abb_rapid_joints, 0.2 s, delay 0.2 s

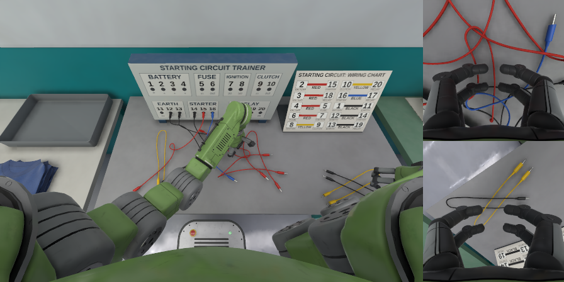R joints 68 -3 61 57 64 -149 -67, 268 -618 973, 7 -2 -100, 47 88 1, 33, tips 19 -24 131, 18 24 131, -18 24 131, -18 -24 131. L joints -36 20 17 67 134 132 130, 473 -101 867, -3 -3 -100, -79 61 0, 17, tips 19 17 131, 18 -16 131, -18 -16 131, -18 16 131. Torso joints 762. Base. Head 0 60. Camera 99 -4 1592, 50 0 -87, 0 -100 0
T_ROB_R: MoveAbsJ [67.7,-2.5,61.4,57.1,64.5,-149.1,-67.0], vmax, fine, tool0;
T_ROB_R: g_MoveTo 32.6;
T_ROB_R: Set_thumb [18.5,-24.3,130.8];
T_ROB_R: Set_index [18.4,24.3,130.9];
T_ROB_R: Set_middle [-18.4,24.2,130.8];
T_ROB_R: Set_ring [-18.4,-24.3,130.6];
T_ROB_L: MoveAbsJ [-36.0,20.2,16.9,67.4,133.9,132.0,130.4], vmax, fine, tool0;
T_ROB_L: g_MoveTo 17.0;
T_ROB_L: Set_thumb [18.7,16.8,130.7];
T_ROB_L: Set_index [18.4,-16.2,130.8];
T_ROB_L: Set_middle [-18.4,-16.2,130.6];
T_ROB_L: Set_ring [-18.4,16.1,130.8];
Set_torso [762.3];
Set_base [0.0,0.0,0.0];
Set_head [0.0,60.0];

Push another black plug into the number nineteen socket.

T_ROB_R: MoveAbsJ [71.4,1.7,58.4,55.6,63.4,-148.2,-71.1], vmax, fine, tool0;
T_ROB_R: g_MoveTo 32.4;
T_ROB_R: Set_thumb [18.5,-24.2,130.8];
T_ROB_R: Set_index [18.4,24.4,130.9];
T_ROB_R: Set_middle [-18.4,24.3,130.7];
T_ROB_R: Set_ring [-18.4,-24.4,130.5];
T_ROB_L: MoveAbsJ [-36.2,20.4,16.3,67.4,134.8,130.6,131.5], vmax, fine, tool0;
T_ROB_L: g_MoveTo 17.1;
T_ROB_L: Set_index [18.4,-16.4,131.2];
T_ROB_L: Set_middle [-18.4,-16.4,131.0];
T_ROB_L: Set_ring [-18.4,16.3,130.9];
Set_base [-0.1,0.1,0.0];
